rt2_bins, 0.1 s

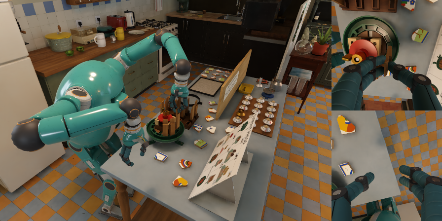R 375 -356 184, 0 0 -100, -52 -86 0, 45, tips 0 -32 145, 12 31 147, -12 31 147. L 479 -21 213, -5 1 -100, 96 -28 -6, 0, tips 0 8 145, 12 -9 147, -12 -9 146. Base. Camera 622 -883 803, -19 80 -57, 97 24 1

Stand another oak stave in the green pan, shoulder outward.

0 128 128 128 128 128 128 164 128 128 128 128 128 128 128 128 128 127 128 124 128 128 128 255 128 128 128 128 128 128 128 128 128 128 128 128
